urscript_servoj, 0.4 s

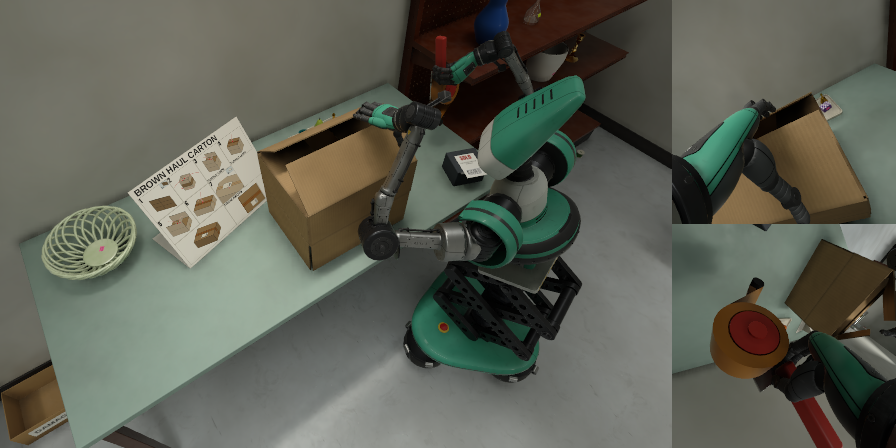R joints 93 65 -25 117 91 -87 -90, 542 -253 306, 94 -9 -33, -12 83 -54, 13, tips 19 33 124, 22 61 126, 6 61 127, -12 53 122, -27 54 109. L joints 114 46 -26 110 81 -116 45, 461 202 368, 17 -18 -97, -97 16 -20, 96, tips 15 36 106, 22 -129 107, 3 -130 109, -12 -131 104, -31 -125 83. Torso joints 105. Base. Camera 15 960 1104, 38 -46 -80, -77 -64 1
servoj([1.6287, 1.1351, -0.4353, 2.0459, 1.5955, -1.5159, -1.5670]) # right
rq_move(222) # right
set_thumb([0.019, 0.033, 0.124]) # right
set_index([0.022, 0.061, 0.126]) # right
set_middle([0.006, 0.061, 0.127]) # right
set_ring([-0.012, 0.053, 0.122]) # right
set_little([-0.027, 0.054, 0.109]) # right
servoj([1.9810, 0.8115, -0.4456, 1.9183, 1.4081, -2.0191, 0.7784]) # left
rq_move(0) # left
set_thumb([0.015, 0.036, 0.106]) # left
set_index([0.022, -0.129, 0.107]) # left
set_middle([0.003, -0.130, 0.109]) # left
set_ring([-0.012, -0.131, 0.104]) # left
set_little([-0.031, -0.125, 0.083]) # left
set_torso([0.105])
set_base([0.000, 0.000, 0.0000])

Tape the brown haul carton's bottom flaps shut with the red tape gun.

servoj([1.9506, 0.9480, -0.5039, 1.6758, 1.5352, -1.7495, -1.8047]) # right
rq_move(255) # right
set_thumb([0.015, 0.067, 0.109]) # right
set_index([0.020, 0.041, 0.117]) # right
set_middle([0.005, 0.042, 0.118]) # right
set_ring([-0.012, 0.052, 0.122]) # right
servoj([1.9805, 0.8126, -0.4444, 1.9191, 1.4092, -2.0192, 0.7785]) # left
set_thumb([0.015, 0.037, 0.106]) # left
set_index([0.021, -0.129, 0.107]) # left
set_middle([0.004, -0.130, 0.109]) # left
set_little([-0.030, -0.125, 0.084]) # left
set_base([0.000, 0.000, 0.0003])
